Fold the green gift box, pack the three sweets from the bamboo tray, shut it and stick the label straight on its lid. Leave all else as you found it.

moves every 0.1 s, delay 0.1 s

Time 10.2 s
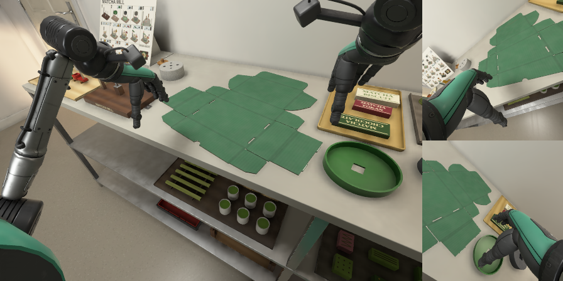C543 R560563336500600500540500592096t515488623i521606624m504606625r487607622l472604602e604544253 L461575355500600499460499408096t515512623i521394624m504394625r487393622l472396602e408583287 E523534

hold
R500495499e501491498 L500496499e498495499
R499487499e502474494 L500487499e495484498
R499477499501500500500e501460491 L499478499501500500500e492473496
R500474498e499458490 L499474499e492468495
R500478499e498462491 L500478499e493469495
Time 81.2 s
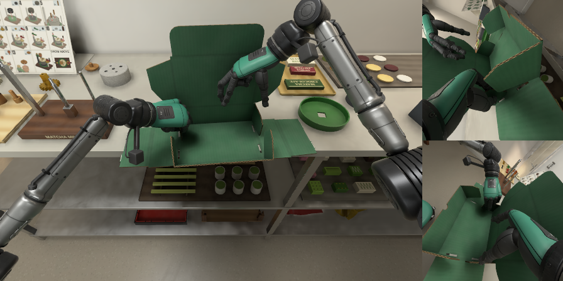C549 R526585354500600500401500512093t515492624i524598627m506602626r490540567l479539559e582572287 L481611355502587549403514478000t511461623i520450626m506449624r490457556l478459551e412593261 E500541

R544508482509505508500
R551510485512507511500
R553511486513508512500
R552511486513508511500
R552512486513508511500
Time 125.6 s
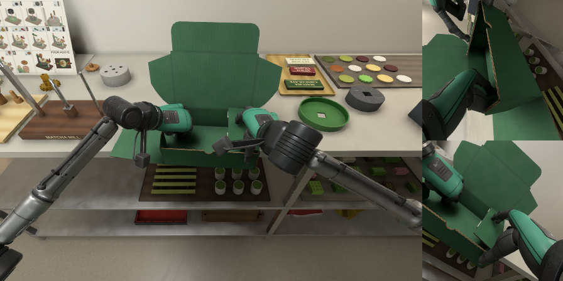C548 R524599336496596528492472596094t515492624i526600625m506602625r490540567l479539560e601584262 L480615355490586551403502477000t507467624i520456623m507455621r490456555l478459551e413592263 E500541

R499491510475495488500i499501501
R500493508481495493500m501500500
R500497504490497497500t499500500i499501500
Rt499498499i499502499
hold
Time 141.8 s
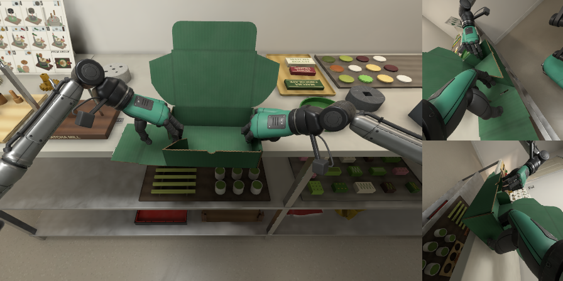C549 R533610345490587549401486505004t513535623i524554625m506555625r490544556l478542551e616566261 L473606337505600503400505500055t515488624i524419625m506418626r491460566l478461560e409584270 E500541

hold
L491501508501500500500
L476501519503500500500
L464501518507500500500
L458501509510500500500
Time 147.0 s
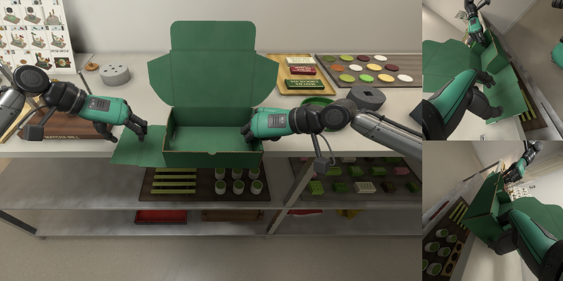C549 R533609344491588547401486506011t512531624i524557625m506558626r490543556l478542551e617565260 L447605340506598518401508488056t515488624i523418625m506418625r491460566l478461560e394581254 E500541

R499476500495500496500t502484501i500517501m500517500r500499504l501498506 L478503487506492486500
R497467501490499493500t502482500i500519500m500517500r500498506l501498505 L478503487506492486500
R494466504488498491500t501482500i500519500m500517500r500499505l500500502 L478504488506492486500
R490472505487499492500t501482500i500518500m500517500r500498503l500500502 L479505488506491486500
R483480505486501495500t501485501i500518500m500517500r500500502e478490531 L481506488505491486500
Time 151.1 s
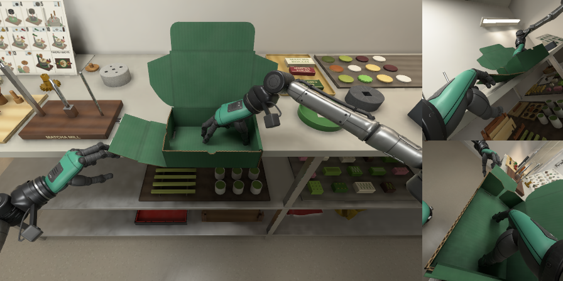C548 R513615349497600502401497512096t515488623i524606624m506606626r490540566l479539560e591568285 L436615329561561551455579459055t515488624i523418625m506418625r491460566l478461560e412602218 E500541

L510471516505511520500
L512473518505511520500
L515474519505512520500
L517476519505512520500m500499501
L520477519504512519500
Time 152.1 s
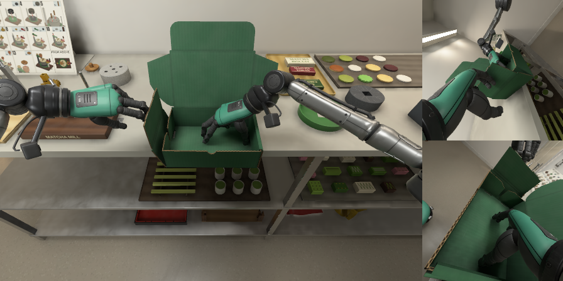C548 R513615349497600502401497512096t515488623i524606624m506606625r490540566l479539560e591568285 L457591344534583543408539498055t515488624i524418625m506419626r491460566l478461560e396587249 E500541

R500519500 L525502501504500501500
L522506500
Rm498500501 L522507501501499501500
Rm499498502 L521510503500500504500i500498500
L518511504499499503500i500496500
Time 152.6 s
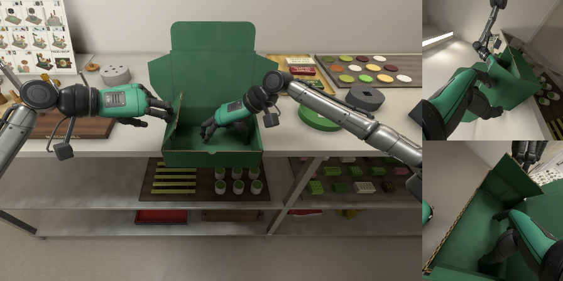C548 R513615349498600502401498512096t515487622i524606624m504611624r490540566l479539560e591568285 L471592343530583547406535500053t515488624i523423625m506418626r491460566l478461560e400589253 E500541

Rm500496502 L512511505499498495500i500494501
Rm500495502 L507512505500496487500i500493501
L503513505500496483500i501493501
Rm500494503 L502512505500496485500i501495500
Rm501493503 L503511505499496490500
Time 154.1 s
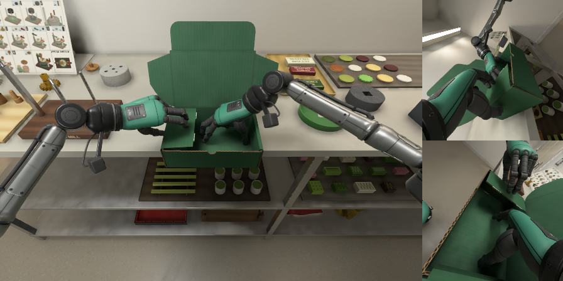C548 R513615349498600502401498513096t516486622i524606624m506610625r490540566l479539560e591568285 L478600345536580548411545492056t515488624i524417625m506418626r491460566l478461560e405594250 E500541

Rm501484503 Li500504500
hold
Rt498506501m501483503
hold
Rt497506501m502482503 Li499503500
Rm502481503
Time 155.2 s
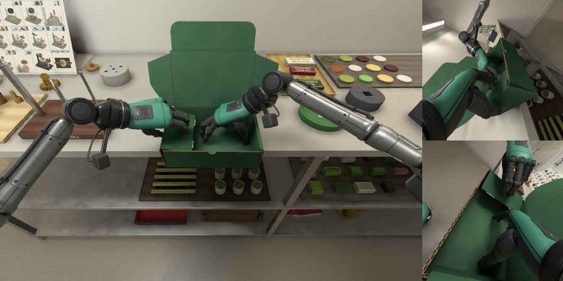C548 R513615349498600502401498513096t515486622i524606624m506609624r490540566l479539560e591568284 L477604345520587546404526491047t515484624i524421625m506423625r491460566l478461560e404591254 E500541

Rt497507501 L501512503499498518500m500505500
Rm502479503 L500509502500498513500t500492499i500504499m500503499l500500499
Rm501478503 L500508502500498511500r500500499l501499498
L500507502500498509500r499500498
L500504502500498504500m500501500l500499498
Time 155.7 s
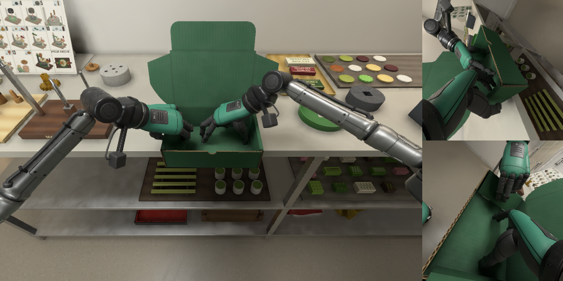C548 R513615349498600502401498513096t515487622i524606624m506608625r490540566l479539560e591568285 L477609345493589545401498488039t515479624i523424625m506427624r491460565l479461559e405588261 E500541

Rm502478502 Lr500499498
L499502503500499499500l500500499
Rm502477502 L499502503500499499500
Rm501479503 L498502503499498499500
hold
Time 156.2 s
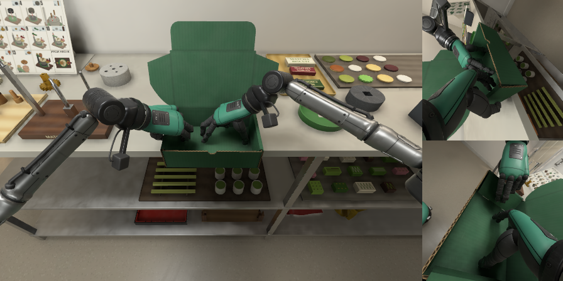C548 R513615349497600502401497513096t514487622i524606624m507603625r490540566l479539560e591568285 L476609345491589545401498485038t515478623i524424625m506426625r490459563l479460557e405588261 E500541

L498502502500499499500
Rt499506501m501485503 L498502502500499499500
Rm501487503 L498501503500498499500t500497500i500504500m500505500
Rm500488503 L498501503500498498500
Rt499505501m500489502 L497501503500498497500t500497500
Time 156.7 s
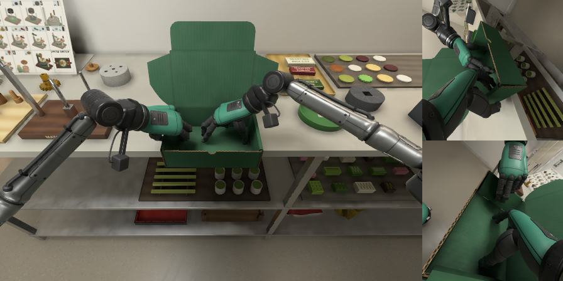C548 R513615349497600502401496513096t514487622i524606624m507601626r490540566l479539560e591568284 L476609345492589545402500483036t515477623i524425625m506426625r490459563l479460557e405588260 E500541

Rm500490502 L497501503500499497500t500497500i500504500m500506499
Rm500491502 L496500503500503497500
Rm500492502 L495499503501507496500t500498500i500504500m500506499
Rm500494502 L495499503501509495500t500498500i499504500m500506499
Rt500505501m500495502 L495499502501510496500t500498500m500506499
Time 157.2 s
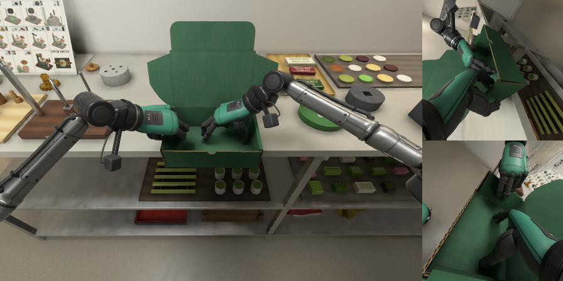C548 R513615349497600502401497512096t514488622i524606624m507601626r490540566l479539560e591568284 L475608345500589546401506488030t516473623i524427625m507429626r490459563l479460557e403588258 E500541

L495499502501510496500t500498499i500505499m499506498
Rm500496503 L495499503501508496500t500497499i500505499m499507498
Rm500497503 Lt500496499i500506499r500500499l500500499
Rm500498502 L497501503500502499500t500496499m500507498
Rm500499502 Lt500496499i499506499
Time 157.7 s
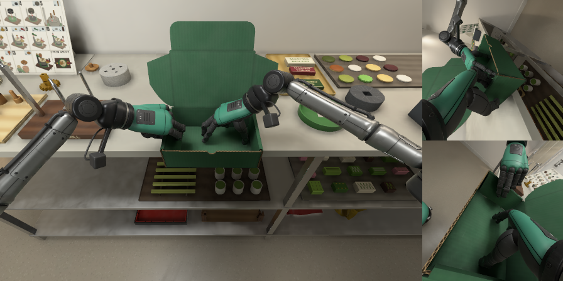C548 R513615349497600502401497512096t514489622i524606624m507602626r490540566l479539560e591568284 L474608345511587547401512501022t516468622i524430625m506432625r490459562l478460556e402587257 E500541

Rm500499502 Lt500495499i499506499m500507498r500500499
Rt501503501m500500502 Lt500495499i499507499m500508498l501500499
Rm500501502 Lt500495499r500500499
Rm499502501 Lt501494498i500507498m500509497
Rm499503501 Lt501492498i499508498m499510497r499499499l500499499
Lt501491498i499509498r499499499
Rm499504501 L499501503t501490497i499509498m499510496r500499498
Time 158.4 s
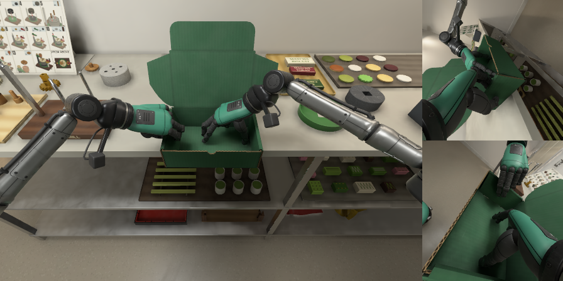C548 R513615349497600502401497512096t515489622i524606624m507603626r490540566l479539560e591568284 L474608345511587547401512501015t516464622i523433625m506435625r490459560l479460555e402587257 E500541

Rm499505501 Lt501488496i499510497m500512496l500500499
Rt502503501 Lt501487495i499511497
Rm499506501 Lt501485495i499511497m500513495
Rm499507500 L499501503i499512497r500500499l500500499
Lt502483494m499513495
Rm499508500 L499501503
Rm499509500 Lt502481492i498513496m499514494r499499499
Rt503502500
Rm499510500 Lt502479491i498514495m499515493r500499499l500499499
L500501503
Rm499510500 Lt502477490m499516493r500500499
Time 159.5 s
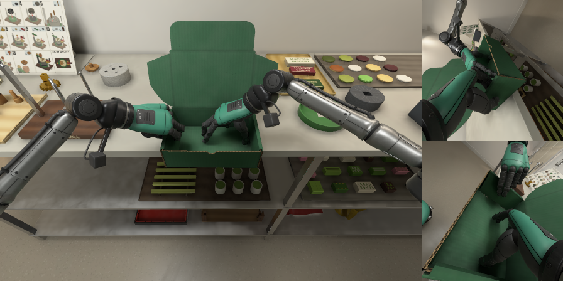C548 R513615349498600502401498512096t515490622i524606624m507604625r490540566l479539560e591568285 L474607345511587547401512501014t516465623i524435625m506437625r490457557l478458552e402587258 E500541

Rm499511500
Rm499511499
hold
Rt503502501m499507499
Rm499504500 L499501503
Rm499501501 L498500503
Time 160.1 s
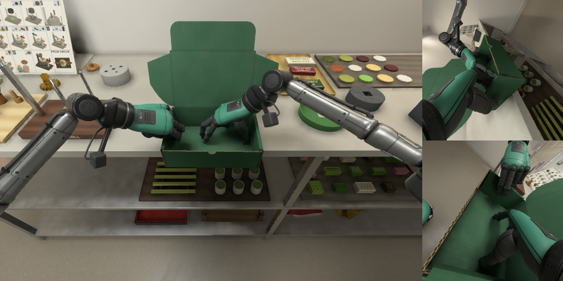C548 R513615349499600502401499512096t515489622i524606624m506613624r490540566l479539560e591568285 L474607345511587547401512501014t516464623i524435625m506437625r490457557l478458552e402587258 E500541

Rm500498501
Rm500495502 L497499504
Rm500493502
Rm500491502 L496498504
Rm500489503
Rt504504501m500488503 L496498504
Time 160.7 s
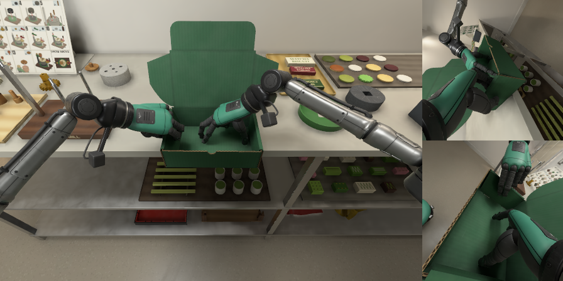C549 R513615349500600501401499512096t515488622i524606624m506615623r490540566l479539560e591568285 L474607345512588547401512502013t516464622i524435625m506436626r490457557l478458552e402587257 E500541

Rm500486503 L496498504500499500500
Ri499500500m501485503
Rt503504501m501483503
Rm501481504
Rm501480504
Rm501480504
Rm501481503 L500501502500500500500
Ri501500500m501481503
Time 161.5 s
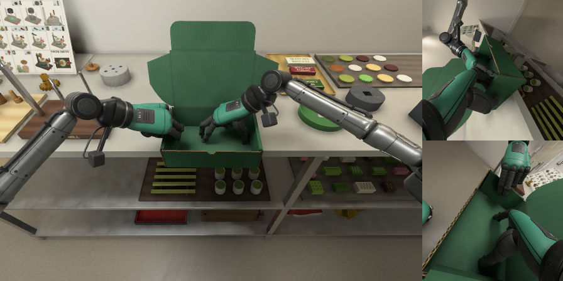C549 R513615349498600502401498512096t516488622i523606624m506609624r490540566l479539560e591568285 L474607345512588547401512502013t516464622i524435625m507436626r490457557l478458552e402587257 E500541

Rm501482503
Rm501483503
L500501502
Rt502505501m501487503
Rm501488503
Rt501505501
Rm501489503 Lt501482493i498512496m499513494l500500499
Lt500493498i499505499m500505498
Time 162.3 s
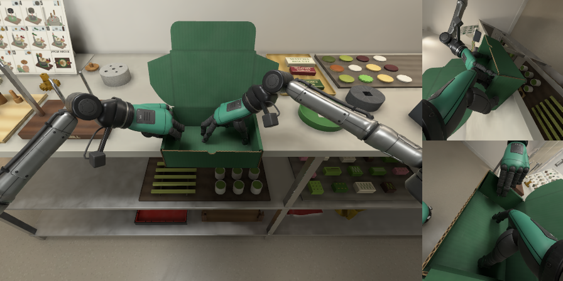C549 R513615349497600502401497512096t516488622i524606624m506604625r490540566l479539560e591568285 L474607345512588547401512502014t516464623i524435625m506436626r490457557l478458551e402587258 E500541

Rt501504501m501490503 Lt500501500i500499500m500499500l500500501
Rm502490503 Ll500500501
Lt500501500i500498500m500498500
Rm502491503 Lt500502500i500498500m500498500
Lt500503500i500498500m500497500
Rm502492502 Li500498500
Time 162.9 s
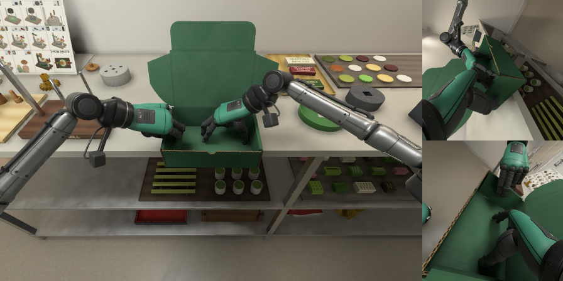C548 R513615349497600502401497513096t516488622i524606624m506604626r490540566l479539560e591568284 L474607345512587547401512502022t516468623i524430625m507432626r490457557l477458552e402587258 E500541

Rt500504501 Li500499499m500499499
Rm502493502 L500502503499497503500
L501502503499493505500
Rm502494502 L503503503499492506500i500502500
L504504503499492507500m500501500
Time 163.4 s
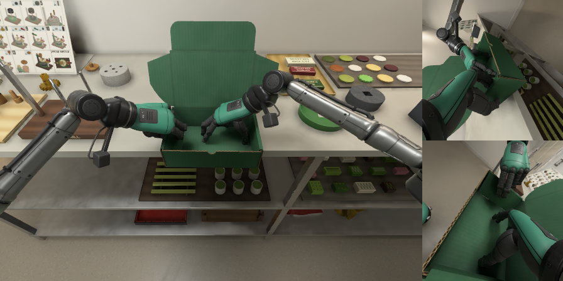C548 R513615349497600502401497513096t515488622i524606624m506604626r490540566l479539560e591568284 L474607345503588547400507494025t516469623i524428625m507430625r490457557l477458552e402587259 E500541

Rm502495502 L505505503498492507500
L505505503498493506500i500502500
L503505502499496504500t499502501i500500501m500501500r500502509l502503507
Rm502496502 Lt500496499i500501500m500503499r500502508l502502506
Lt501490498i499503499m500505498r500501502l501501502
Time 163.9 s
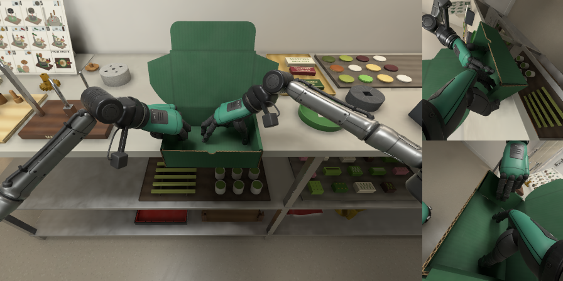C548 R513615349497600502401497513096t515488622i524606624m506604626r490540566l479539560e591568284 L476609345491589545401498485027t515472624i524429625m506431625r490459561l478461556e405587261 E500541

Rm502497502 Lt501492498m500503499l501499498
hold
L501501502t501495499m500503499r500500497l500499498
Rm502498502 Lt501487496i500506499m499507498l500500498
Lt503477492i499511498m499512496r500499498l500500498
Lt503473490i499512497m499513495r500499498l500499498
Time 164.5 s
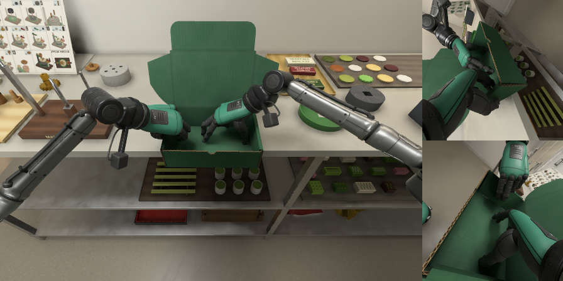C549 R513615349498600502401497513096t516488622i524606624m506605626r490540566l479539560e591568284 L476609345491589545401498485022t515470623i523432624m506433624r490459559l479460554e405587261 E500541

Rm502499502 Lt503473489i499511497m500513495r500499498
Lr500499498
Rt499504500 L500501502l500499499
Rm502500501 Lr500499499
L501501502
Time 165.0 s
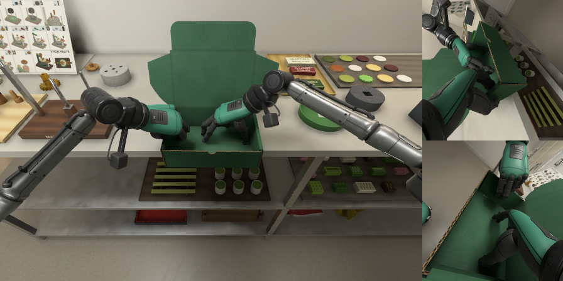C548 R513615349498600502401497513096t515489622i524606624m506605626r490540566l479539560e592568284 L475609345491589545401498485017t515467623i523436624m507435624r490458557l478458552e404587261 E500541

hold
L500501502
Rm502499502
Rm502500502
hold
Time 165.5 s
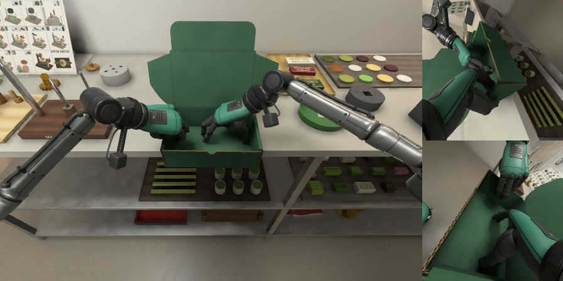C549 R513615349498600502401498513096t515489622i524606624m506606625r490540566l479539560e591568284 L475609345491589545401498485017t515467623i523436624m507435624r490457556l478458551e404587261 E500541

hold
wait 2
L499500502500502497500
Rm502500501 L497499502500506495500
L496498502501507494500
L496497502501507494500t503474489i498513496m499515494
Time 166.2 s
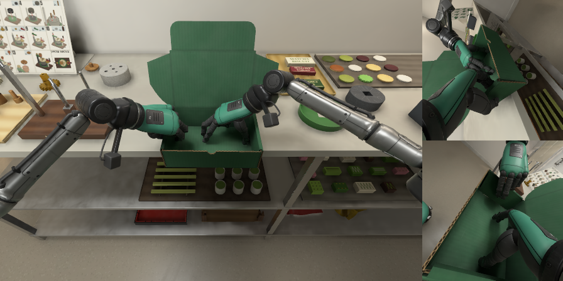C549 R513615349498600502401498513096t515489622i524606624m507606625r490540566l479539560e591568284 L475609345498589546401503490015t516465623i523435624m507435624r490457556l478458551e403587260 E500541

L496497501501508494500
L496496501501507494500
Rm501500502 L497497501500504496500
L498497502t500477491i499513496m499515494
hold
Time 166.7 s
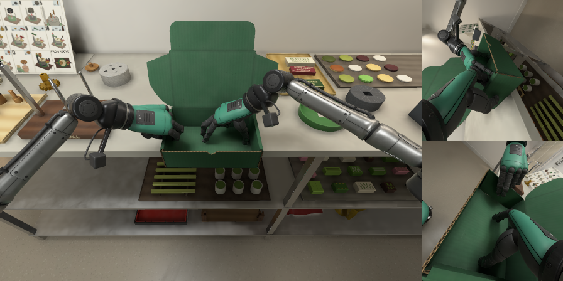C549 R513615349498600502401498513096t516489622i524606624m507606625r490540566l479539560e591568284 L473608345511588546401512501009t517462622i523437624m507438624r490457556l478458551e401587257 E500541

hold
Lt499476489i498512496m498515493
Rm500501502
Rm500501501
Lt499478490i499508497m500513494
L499502502500500499500t498481492i499506498m500511495
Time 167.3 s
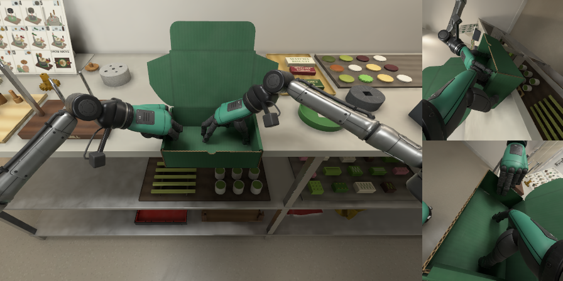C549 R513615349498600502401497513096t515489622i524606624m507606625r490540566l479539560e591568284 L473608345511588546401512501004t517461623i523442624m506441624r490457556l478458551e401587257 E500541

L498508501500500498500t497483494i500505499m500509496
Rt499503501 L498512501t497485494i500504499
L498516502t497487495m499509496
L499520502t498489496m499509496
L499523502t498490497
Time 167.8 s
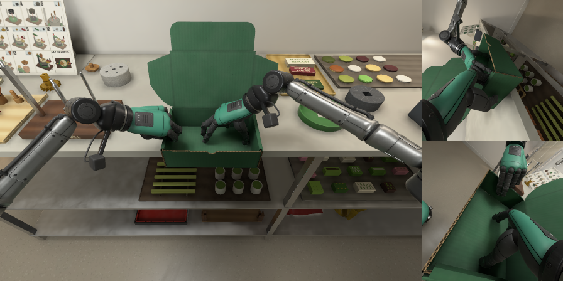C548 R513615349498600502401498513096t514489622i524606624m505606625r490540566l479539560e591568285 L473610346513587548401514501004t514459622i523441624m506440625r490457556l478458551e401588257 E500541

L499521502t503489496i499504499m500508497
L498520502497500501500m500507497
Rm503501502 Lt504489496
Rt501502501
Rt502502501 L499519502
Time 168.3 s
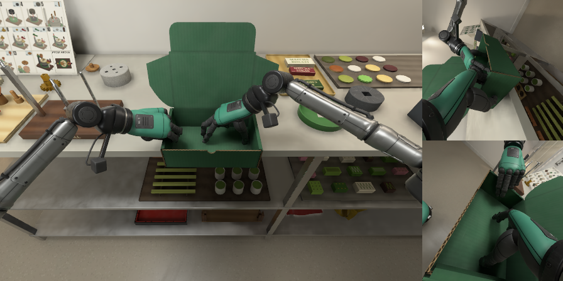C548 R513615349498600502401498513096t514490622i524606624m505606625r490540566l479539560e591568285 L473611346514586549401515501005t513460623i523441624m507440624r490457556l478458551e401588256 E500541

Rt502502500m503501501
Rt502502500
hold
R501519499t502502501m503501501
R500515501497497498500 L499516502496500506500
R500509504497495498500 L500512502496500512500
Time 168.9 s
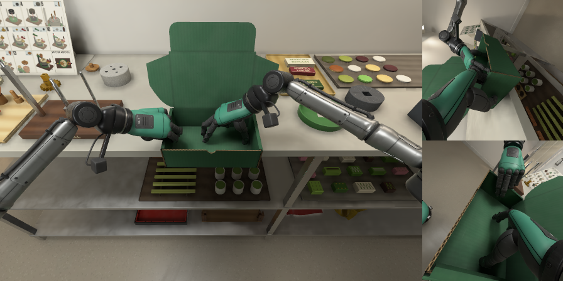C548 R513615350498600502401498513096t515490622i524606624m506606626r490540566l479539560e591568285 L473610346513586549401515501005t513460623i523441624m507440624r490457556l478458551e401588256 E500541

R500504507498494498500m503501501 L500509502497500514500
R500499509498494498500t500502500 L500505503498500514500
R502498513t499501500m501501500 L503505509498500510500
R506498518499498498500t499498501 L506505516
R509499521t498496500m498500499 L509505518m499505498
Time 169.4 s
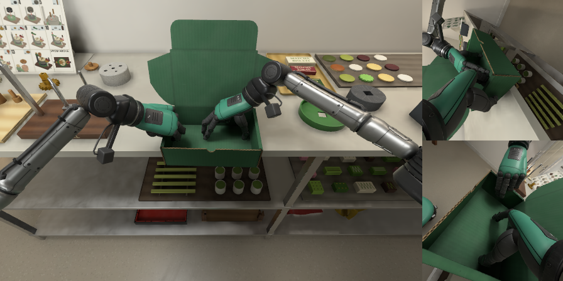C549 R515614354500600500400500505096t516491623i524606624m509607626r490540566l479539560e586566287 L474610348496588547400495501005t514461623i523441625m507441624r490457556l478458551e405585263 E500541

R510499520m498499499 L510506519499499501500
R510500520 L510506519
R510501520 L509505519
R509501521m499500500 L509505519
R509500521 L509505520
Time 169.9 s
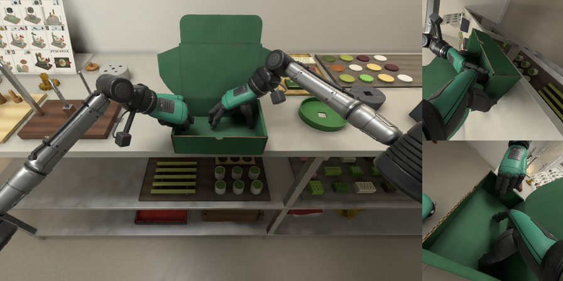C549 R520614365500600499400500505096t515488623i524606624m507606625r490540566l479539560e578563292 L480610358496588547400495500005t514461623i523440625m506441624r490457556l478458551e413584272 E500541

R510501521501499500500 L509505520
R510500520 L509505518
R506501512 L506505512
R502501505 Lt501489496m500505499
L500505500
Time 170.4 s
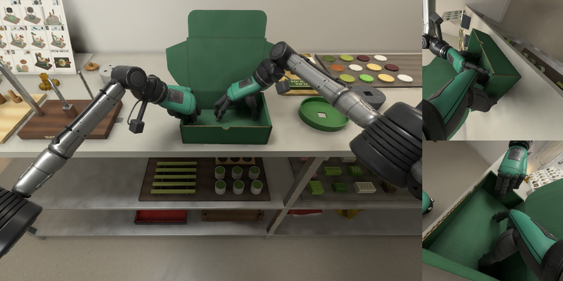C549 R524614372500600500400500504096t515488623i524606624m506606625r490540566l479539560e570559295 L483610366496588547400495500005t514461623i523440625m506441624r490457556l478458551e419583277 E500541

hold
hold
hold
R500500499
hold
R501501499
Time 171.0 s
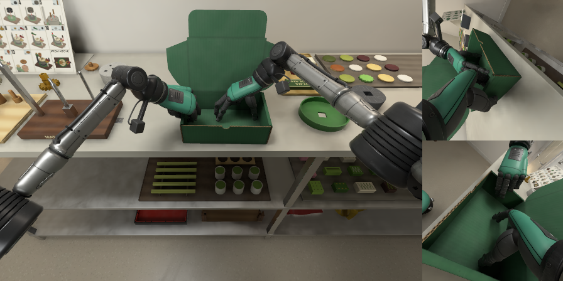C549 R524614372500600500400500504096t515488623i524606624m506606625r490540566l479539560e570559295 L483610366496588547400495500005t513461623i523441625m506441624r490457556l478458551e419583277 E500541

R501501500
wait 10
R500500500 Lt500488496m500504499
hold
hold
hold
hold
L499505499499500500500
hold
hold
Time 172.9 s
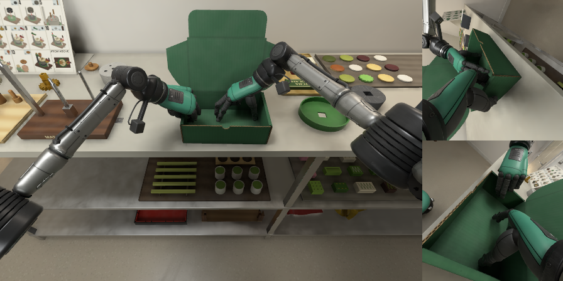C549 R524614372500600500400500504096t515488623i524606624m506606625r490540566l479539560e570559295 L483610366496588547400495500005t513461623i523441625m506441625r490457556l478458551e419583277 E500541

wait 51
Lt501487495i500503499
hold
hold
hold
hold
Re497503499
Re495507499
Re494509498
Re493509498
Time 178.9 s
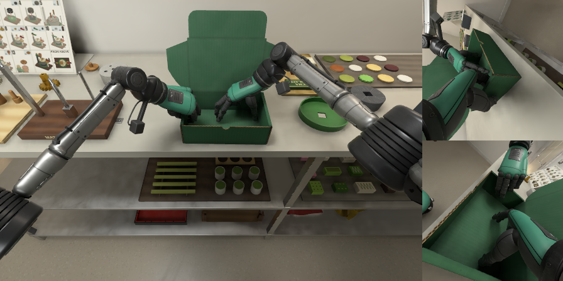C549 R524614372500600500400500504096t515488623i524606624m506606625r490540566l479539560e569562295 L483610366496588547400495500005t513460623i523440625m506440625r490457556l478458551e419583277 E500541

Re492508498
hold
hold
hold
hold
hold
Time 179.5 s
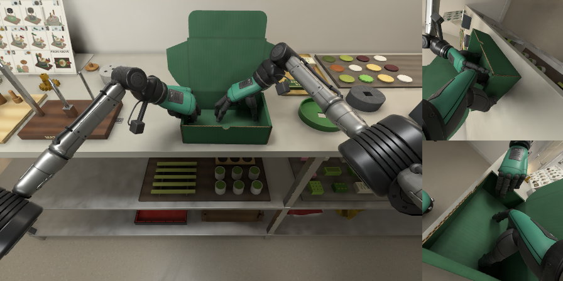C549 R524614372500600500400500504096t515488623i524606624m506606625r490540566l479539560e567564294 L483610366496588547400496500005t513460623i523440625m506440625r490457556l478458551e419583277 E500541

R496489498500501500500t500510502i500496501m500495500 Lt501493497i499502499m500503499
R492478496t500515502i500491501m500490500 L500504500t500499500i500501500m500501500
R492473495500501500500t500514501i500486501m500488500 L500503500t500501500i500499500m500499500
R494472496t500504500i500489500m500488500 L500503501t500501500i500498500m500498500
R497472496499501500500t500503500i500496500m500495500 L500502501t500501500i500497500m500497500
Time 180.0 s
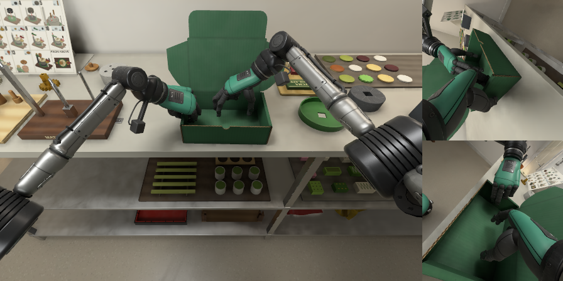C549 R521604370500600500400500505075t515503625i524592626m506593625r490540566l479539560e570564294 L483611366496588547400495500009t512463623i523439625m506439625r490457556l478458551e419583277 E500541

R500471496t500503500i500501500m501500500 Lt500502500i500497500m500497500
R502471495500500500500t500509500i500499500m500499500l500500499 L501500500500501500500t501510500i500492500m500493500r500501502l500501502
R502471495t500501500i500499500m500498500l500500499 L501499500t502516501i500487501m500488500r500503504l500501503
R501471495t500503500i500498500m500496500 L501498501t502514501i500490501m500490500r500502507l501502505
R504472493500501500500t500497500m500498500l500500501 L500497501i500495500r500500504l500501503
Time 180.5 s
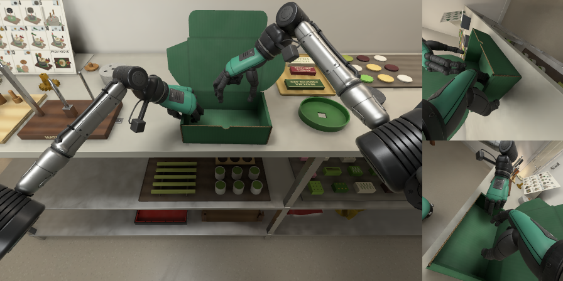C549 R521591368500600500400500506068t515507625i524591626m506590625r490540566l479539559e572561294 L484610367496588547400495501031t514474624i523428625m506429625r490459559l478459554e420583278 E500541

R516478481500506501500l500500501 L500488499t501504500r500500503l500500503
R529485468500512502500t500497500 L499478498r500500502l500500502
R539488458500516502500 L500471498500501500500r500501503
R542488454500517502500 L500470498
R543487453500517502500 L499469497r500500502l501500501
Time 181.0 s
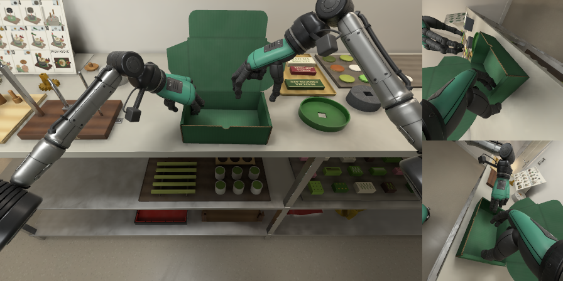C549 R533580354498600502403498524070t515505625i524590626m506589625r490540566l479539560e588567285 L484601366497588547400495502040t515480624i523426625m506426625r490460565l478460558e419580279 E500541

R542487453500517503500 L498469498
R542487453500518503500 L492474495494495498500
R542488453499518502500 L484480489486490494500l500501501
R541488455499517502500e539490442 L479484487481487492500
R537488458500515502500e531488442 L479487487481487491500
